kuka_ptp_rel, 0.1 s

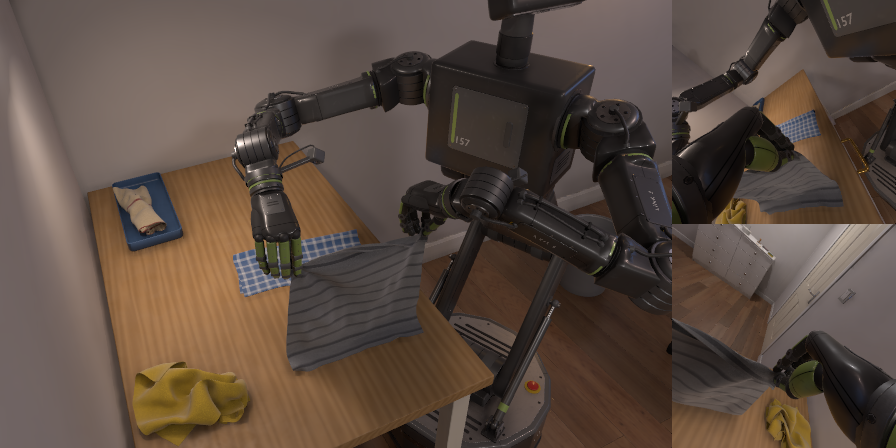R joints 76 40 -63 88 91 -56 -16, 580 -99 1032, 14 22 -97, 53 81 26, 0, tips 15 37 124, 23 50 125, 3 48 126, -13 47 121, -28 49 109. L joints 69 38 -59 116 111 -69 -35, 337 12 1031, -7 -24 -97, 28 93 -25, 0, tips 14 -38 125, 21 -48 125, 4 -49 127, -13 -47 122, -27 -49 110. Torso joints 411. Base. Camera 1063 440 1672, -59 -53 -60, -65 76 -4

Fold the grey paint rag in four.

R: PTP_REL {A1 -0.03, A2 1.23, A3 -1.04, A4 0.65, A5 0.83, A6 0.80, A7 -0.60}
R: GRIP(0.4)
L: PTP_REL {A1 -0.19, A2 -0.88, A3 -0.85, A4 0.28, A5 -1.38, A6 0.68, A7 0.82}
L: GRIP(0.3)
